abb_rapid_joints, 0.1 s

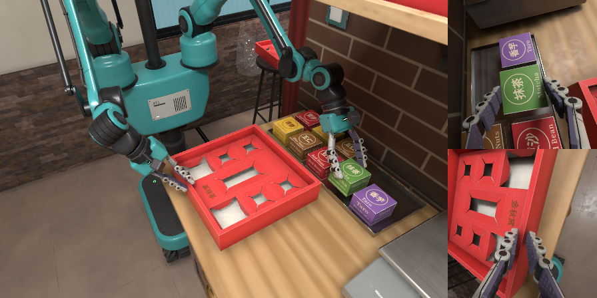R joints 8 44 144 33 85 -10, 606 -116 76, 15 52 -84, 5 -85 -52, 16. L joints 12 52 133 9 55 -15, 784 304 84, 58 0 -82, 0 -100 0, 71. Torso joints 255. Camera 1160 -237 673, -69 30 -66, 44 89 -5
T_ROB_R: MoveAbsJ [7.7,43.9,143.7,32.9,85.4,-9.6], vmax, fine, tool0;
T_ROB_R: g_MoveTo 15.8;
T_ROB_L: MoveAbsJ [11.9,51.9,133.4,8.5,55.4,-14.6], vmax, fine, tool0;
T_ROB_L: g_MoveTo 71.2;
Set_torso [254.8];

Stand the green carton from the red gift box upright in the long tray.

T_ROB_R: MoveAbsJ [7.8,44.1,143.9,33.0,85.4,-9.5], vmax, fine, tool0;
T_ROB_R: g_MoveTo 13.2;
T_ROB_L: MoveAbsJ [11.8,54.0,135.1,8.4,55.5,-14.5], vmax, fine, tool0;
T_ROB_L: g_MoveTo 61.7;
